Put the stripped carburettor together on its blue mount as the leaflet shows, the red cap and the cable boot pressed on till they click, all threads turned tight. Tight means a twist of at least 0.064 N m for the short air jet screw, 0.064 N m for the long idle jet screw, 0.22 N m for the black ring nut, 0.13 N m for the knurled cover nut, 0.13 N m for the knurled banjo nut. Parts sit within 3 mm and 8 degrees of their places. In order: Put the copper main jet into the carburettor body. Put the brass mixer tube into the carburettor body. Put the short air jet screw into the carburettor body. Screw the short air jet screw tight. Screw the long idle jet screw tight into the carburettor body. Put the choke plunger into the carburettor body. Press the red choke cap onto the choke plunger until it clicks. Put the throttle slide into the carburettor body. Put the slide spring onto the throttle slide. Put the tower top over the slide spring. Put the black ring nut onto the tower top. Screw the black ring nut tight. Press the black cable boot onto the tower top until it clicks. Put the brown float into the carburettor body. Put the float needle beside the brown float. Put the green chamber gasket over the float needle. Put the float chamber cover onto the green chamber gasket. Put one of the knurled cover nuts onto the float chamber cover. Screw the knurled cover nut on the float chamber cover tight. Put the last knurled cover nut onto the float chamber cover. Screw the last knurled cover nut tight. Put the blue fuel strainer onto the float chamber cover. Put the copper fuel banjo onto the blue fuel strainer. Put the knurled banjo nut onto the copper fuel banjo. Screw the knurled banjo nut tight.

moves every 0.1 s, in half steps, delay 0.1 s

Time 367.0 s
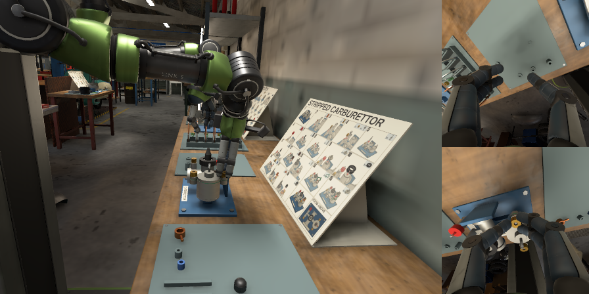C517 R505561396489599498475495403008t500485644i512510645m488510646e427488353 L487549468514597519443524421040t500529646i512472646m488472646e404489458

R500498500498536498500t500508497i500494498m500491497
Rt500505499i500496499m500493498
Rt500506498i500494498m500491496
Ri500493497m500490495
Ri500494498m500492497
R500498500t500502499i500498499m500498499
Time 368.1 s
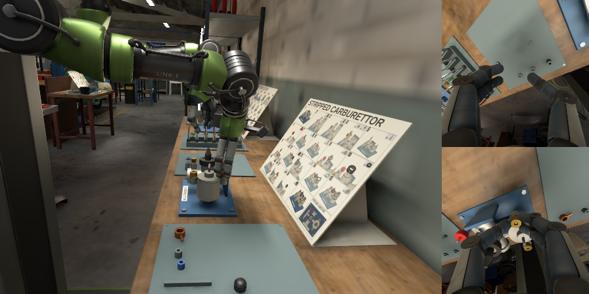C517 R505561396490599499497498400013t500483644i512513646m488514647e430488353 L487549468514597519443524421040t500529646i512472646m488472646e404489458

R496498500512386501500t500502500i500501500m500501500
R496498500512386503500t500502500
R494496500512386503500
R496496498512392505500t500497501i500496500m500495499
R496498498508426504500
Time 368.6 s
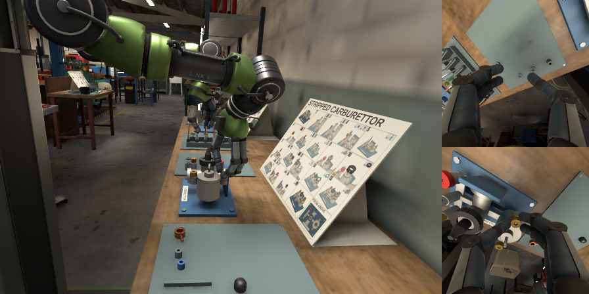C517 R505560396491600499576506435013t500484644i512513646m488514647e444484358 L488549468514597519443524421040t500529646i512472646m488472646e404489458

Rt500497501i500496500m500495500
R496500500t500501500i500499500m500499500
R496502500500504500500t500507498i500496498m500496498
R496502500496540500500t500511496i500492496m500492496
R498500502492578500500t500511496i500491496m500491496
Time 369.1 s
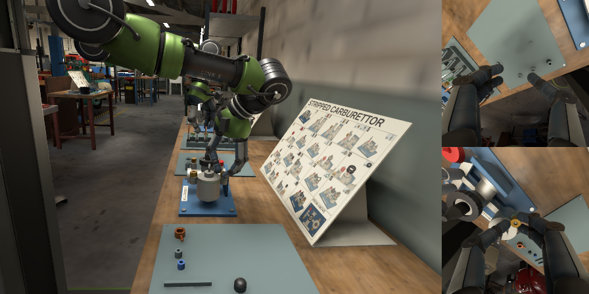C517 R505561396490599499581508441008t500485644i512510646m488510646e446483359 L488549468514597519443524421040t500529646i512472646m488472646e404489458

R498500502490602499500
R498500500488610499500m500490496
R498498498488614499500i500494498
R498498498488616499500i500496499m500487495
R498498500488616497500
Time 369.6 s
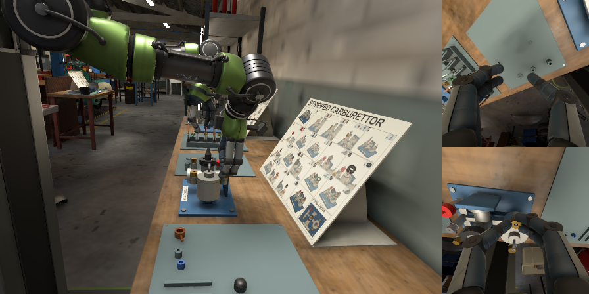C517 R506561396489599498510499401006t500486644i512507645m488512646e432487354 L487549468514597519443524421040t500529646i512472646m488472646e404489458

R498498500490608497500
R498498500494574498500
Rt500507498i500497499m500490497
Rt500502500i500499500m500497499
R496496502500496498500t500499500i500501500m500501500
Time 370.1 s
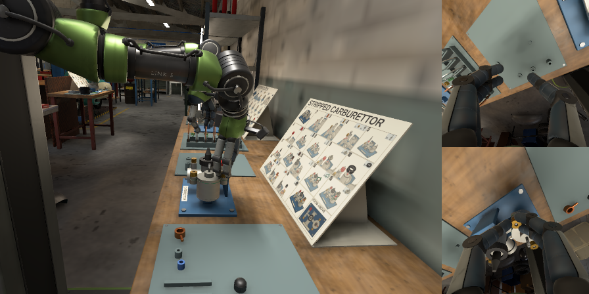C517 R506561396489599499461495408007t500486644i512507646m488512647e425488352 L487549468514597519443524421040t500529646i512472646m488472646e404489458

R496496502504462500500t500498500i500502500m500502500
R496498502508424500500t500498499m500501499
R496498500512398501500i500501499
R496498500512390501500t500499500
R496496500512388501500t500500501
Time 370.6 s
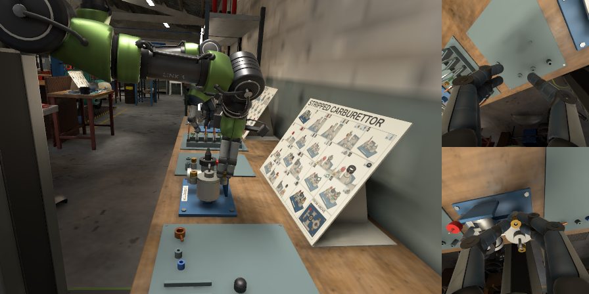C517 R505561396490600499516500401012t500483644i512511646m488514646e432487354 L488549468514597519443524421040t500529646i512472646m488472646e404489458

R496496500512388503500t500501500
R498496500512388503500t500502500i500497499
R498498500512394503500t500501501i500501500m500496500
R498498500508428502500t500497501
R496500500i500502501m500496500
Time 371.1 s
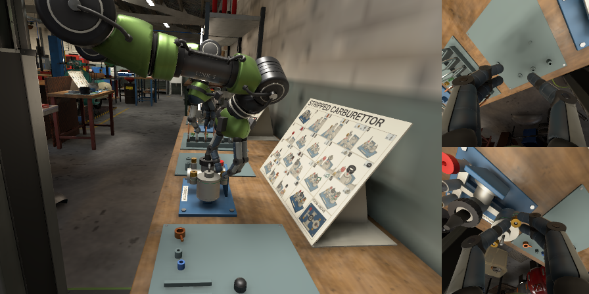C517 R505560396490599500583508444012t500483645i512513646m488512647e446483359 L488549468514597519443524421040t500529646i512472646m488472646e404489458

R496500500500490500500t500501500i500499500m500499499
R496500500498504500500t500507498i500496499m500496498
R498500500496540500500t500511496i500492497m500493497
R500502500492578500500t500511495i500491496m500491496
R500500500490602499500t500509497m500490497
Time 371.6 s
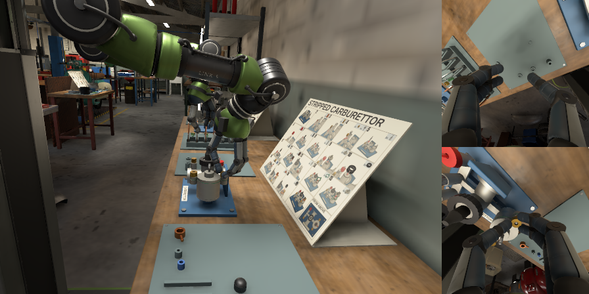C517 R505561396490599499572507431008t500486644i512511645m488511646e444484358 L488549468514597519443524421040t500529646i512472646m488472646e404489458

R500500498488612499500t500509497m500490496
R500500500488614497500i500494498
R500500500488614497500
R500500498490614497500
R500498498490606497500
